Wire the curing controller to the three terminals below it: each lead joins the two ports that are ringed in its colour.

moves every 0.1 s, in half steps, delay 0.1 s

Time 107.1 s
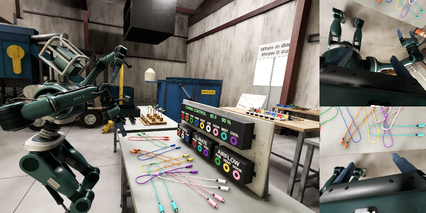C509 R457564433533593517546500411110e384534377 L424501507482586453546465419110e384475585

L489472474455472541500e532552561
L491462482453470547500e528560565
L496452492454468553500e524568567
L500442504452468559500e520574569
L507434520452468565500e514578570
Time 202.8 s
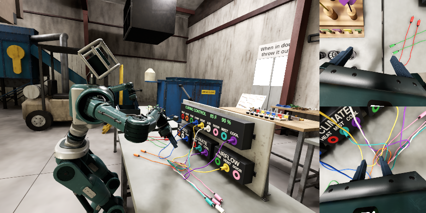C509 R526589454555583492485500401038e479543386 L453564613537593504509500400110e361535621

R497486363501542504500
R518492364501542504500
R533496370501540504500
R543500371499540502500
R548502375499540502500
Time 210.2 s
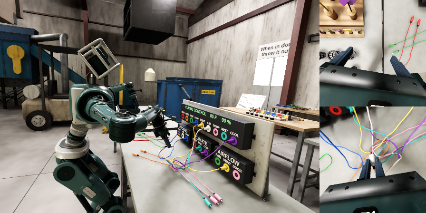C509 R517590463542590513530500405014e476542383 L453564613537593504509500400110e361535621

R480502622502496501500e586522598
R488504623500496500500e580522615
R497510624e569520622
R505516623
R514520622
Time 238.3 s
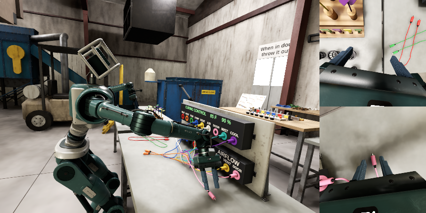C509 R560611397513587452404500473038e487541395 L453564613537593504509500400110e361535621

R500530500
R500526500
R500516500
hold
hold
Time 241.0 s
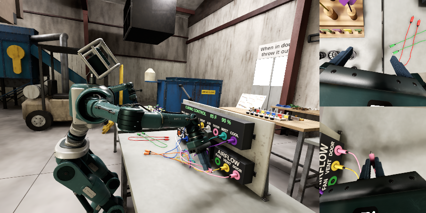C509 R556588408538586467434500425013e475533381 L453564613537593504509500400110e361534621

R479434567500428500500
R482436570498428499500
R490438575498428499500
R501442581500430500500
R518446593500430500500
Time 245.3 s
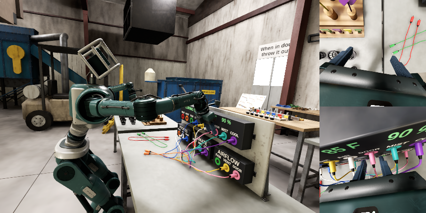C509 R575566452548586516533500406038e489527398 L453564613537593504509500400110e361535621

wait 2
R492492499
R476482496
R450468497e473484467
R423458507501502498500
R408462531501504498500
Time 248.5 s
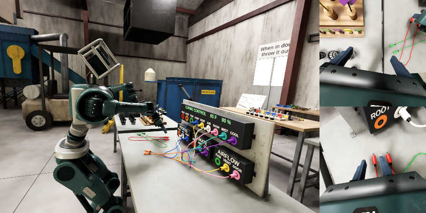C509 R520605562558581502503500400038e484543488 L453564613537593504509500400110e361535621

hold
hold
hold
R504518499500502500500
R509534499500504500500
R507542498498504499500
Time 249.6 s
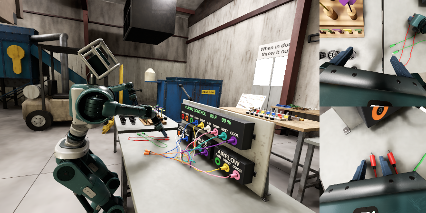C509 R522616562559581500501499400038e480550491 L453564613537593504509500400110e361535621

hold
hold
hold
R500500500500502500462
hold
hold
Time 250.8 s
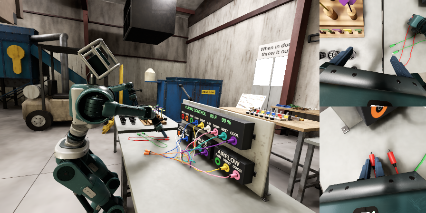C509 R522616562559581500500500400013e480550491 L453564613537593504509500400110e361535621

R496458488500496500500e527464478
R493432472500494500500
R490418456500492500500
R489418430500490500500
R486434406500488500500e559444392
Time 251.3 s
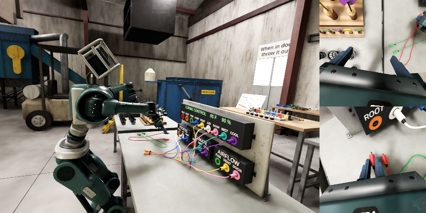C509 R520601555559581503506500400013e491538478 L453564613537593503509500400110e361535621

R486456389500486500500e550456382
R488472379500484500500e539464372
R490484378500484500500e528474368
R495488377497484501500e516480366
R503488378498486499500e504480363
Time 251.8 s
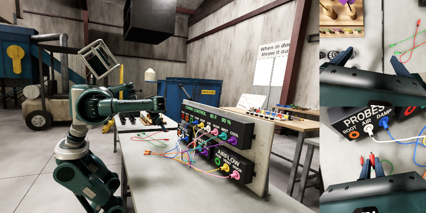C509 R517592526558580512519501402013e501529445 L453564613537593503509500400110e361535621

R510498374498488499500e491488357
R520498378500488500500e476492362
R530502379499490502500
R549506392500490500500
R571512413498492499500
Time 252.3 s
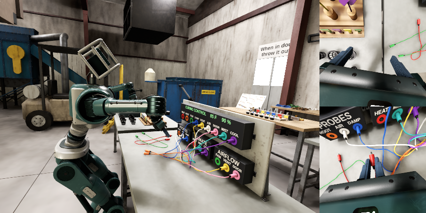C509 R522591494556581518530501405013e495528409 L453564613537593504509500400110e361535621

R594514455e484504467
R610520494500498500500e509504518
R603530526e523510544
R585540536e527518561
R558540535e523518555
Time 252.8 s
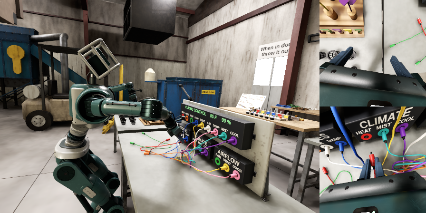C509 R547597489555581520533501406013e496530412 L453564613537593504509500400110e361535621

R532532528e516520539
R513518517
hold
hold
hold
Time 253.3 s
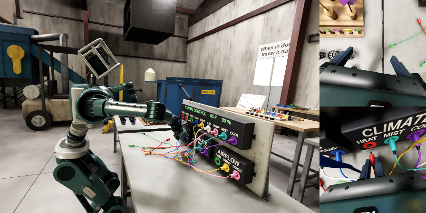C509 R553603494556581520533501406013e498533417 L453564613537593504509500400110e361535621

hold
R508498503
R515498505497500501500
R518498509
R519498507
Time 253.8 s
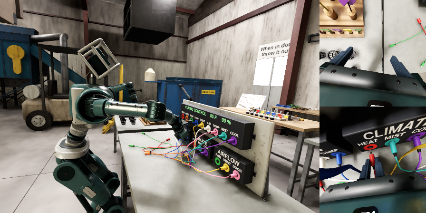C509 R556603495555581519533500406013e499533419 L453564613537593504509500400110e361535621

R517500506
R519502507
R519502507
R519500507
R519500507500500500500
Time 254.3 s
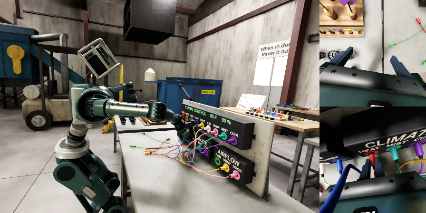C509 R559603496555581519533500406013e499534422 L453564613537593504509500400110e361535621

R519500507
R515500505
hold
hold
R504500501
R496500499
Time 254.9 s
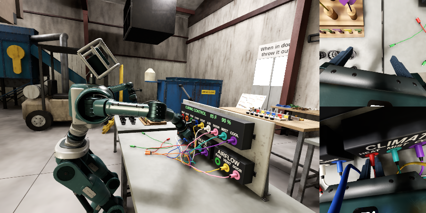C509 R560603496554582519533500406013e499534422 L453564613537593504509500400110e361535621

R494500500
hold
R496500501
hold
hold
R496500501499500502525
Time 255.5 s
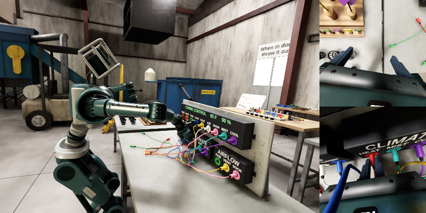C509 R560603496556581519533500406013e499534421 L453564613537593504509500400110e361535621

hold
hold
hold
hold
hold
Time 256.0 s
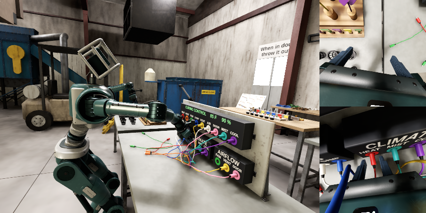C509 R560603496555581519533500406038e499534421 L453564613537593504509500400110e361535621

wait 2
R495490496
R486474491e494480481
R464454487500494500500e489466466
R436444482499488502500
R409448483499482504500
R390456493499476504500
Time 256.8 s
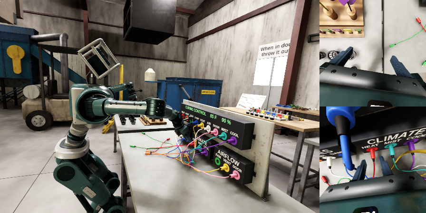C509 R550593493553582522538500408038e496527411 L453564613537593503509500400110e361535621

R390472525498472506500
R405486566496470505500e508482524
R424498601496468505500e525486566
R442506617496470505500e531494587
R453508621499474504500e528498601
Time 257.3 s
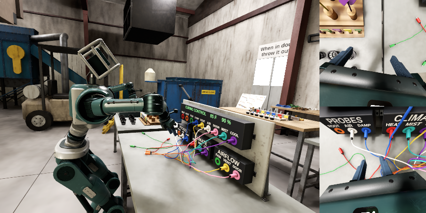C509 R526588507543584533561500421038e498524419 L453564614537593504509500400110e361535621

R461512624499474504500e522502607
R475516625497474503500e515510609
R494526625497472503500e508520611
R511540612497474503500
R524556593499480502500
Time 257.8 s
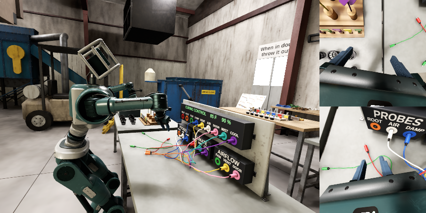C509 R519593539532586539578500437038e501528448 L453564613537593504509500400110e361535621

R526560564500488500500
R522552535500494500500
R514534514
R508516503
hold
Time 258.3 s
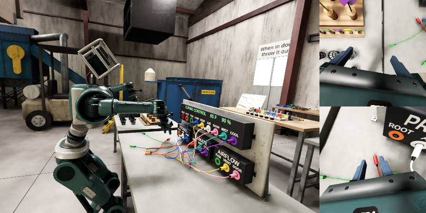C509 R523605552527587541583500444038e499536458 L453564613537593504509500400110e361535621

R501500498
hold
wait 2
R503518499500498500500
R506536496501496498500
R508544496501496498500e499522504
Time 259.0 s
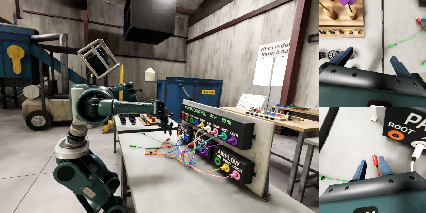C509 R524608551527587541583500445038e499539457 L453564613537593504509500400110e361535621

R505540498500496500500e497516501
R502534501
R501530498
R501518498
hold
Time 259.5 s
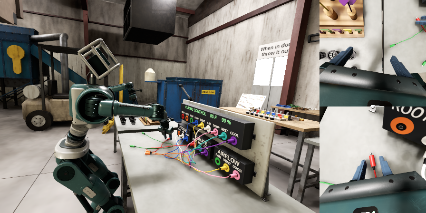C509 R525617551526587542585500447038e499543458 L453564613537593504509500400110e361535621

hold
hold
hold
R500500500500500500462
hold
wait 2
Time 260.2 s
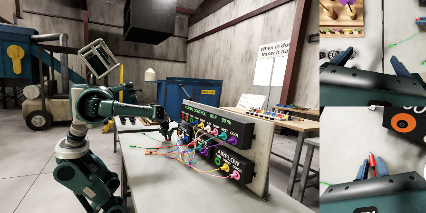C509 R525617551527587542585500447017e499543458 L453564613537593504509500400110e361535621

hold
hold
hold
hold
R499482496
R501460492
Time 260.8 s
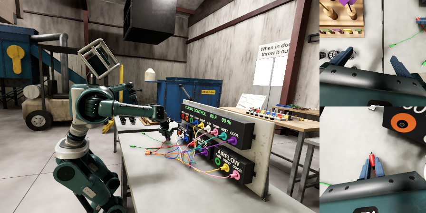C509 R525616551526587542585500447013e499542458 L453564613537593504509500400110e361535621

R500434487500502500500
R498414482502506501500e508448471
R500398477503516499500e505434468
R499390472501524498500e501430473
R500390470500536500500e497434480
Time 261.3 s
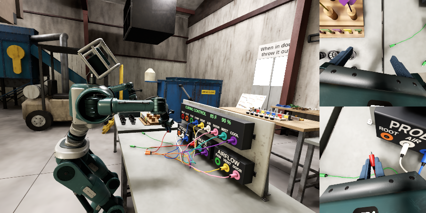C509 R525593545532586540579500438013e500529451 L453564613537593504509500400110e361535621

R503386467503548499500e492430487
R506392466503556499500e488434498
R514394467501558496500e485436507
R535422478501550498500e486456521
R557456495501540498500e489480530
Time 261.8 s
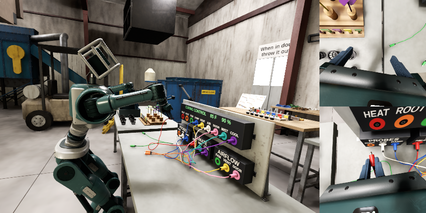C509 R529566537548585523543500410013e497512450 L453564613537593504509500400110e361534621

R557490505501524498500
R542506508
R520508505
hold
hold
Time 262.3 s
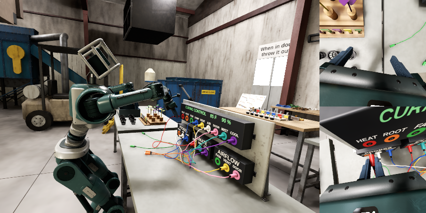C509 R537566539551584518533500406013e497513455 L453564613537593504509500400110e361535621

hold
hold
R509500503499500502500
R517500506501500504500
R521500507
R519500507499500502500
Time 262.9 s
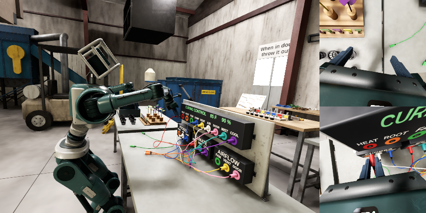C509 R540566540549585518533501406013e497515457 L453564613537593504509500400110e361535621

R519498507
R519498507
R520500505
R517502506
R521502507
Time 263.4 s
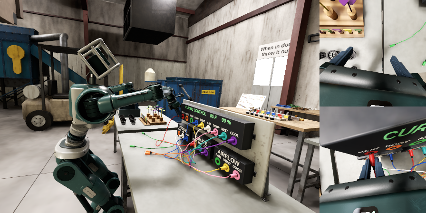C509 R544565541549586517533500405013e496516460 L453564613537593504509500400110e361535621

R523502508
hold
hold
hold
hold
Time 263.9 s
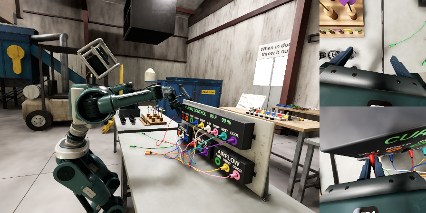C509 R545565541548586516533500405013e496517461 L453564613537593504509500400110e361535621

hold
R506500502
R500500500
R497500501
hold
R497500501
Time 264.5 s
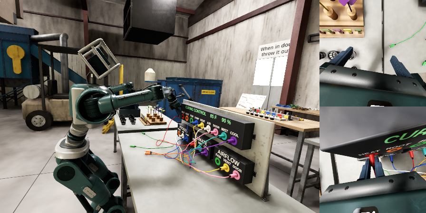C509 R545566541549585517533500405013e497516460 L453564613537593504509500400110e361535621

hold
hold
R497500501500498500525
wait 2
R501500498
hold
